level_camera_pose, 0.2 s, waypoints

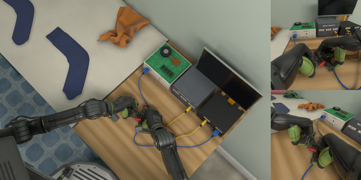R 25 1298 360, -48 87 12, 21 -2 98, 5, tips 18 28 106, 19 54 108, 6 43 74, -10 40 66, -21 39 60. L 12 1283 379, 53 80 -27, -57 10 -82, 0, tips 21 -44 80, 18 -45 124, 6 -44 74, -10 -40 66, -22 -39 59. Base. Camera 1294, 0 93 36, 100 0 0
R506824340452587512521498598005t500500500i500500500m500500500r500500500l500500500 L503821345553580473443510418000t500500500i500500500m500500500r500500500l500500500 B500500500

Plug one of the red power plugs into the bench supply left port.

R506826340451586511521499598005t498499500i499500500m500501501 L503821345553581473443509418000t500499500i499494502l501500500
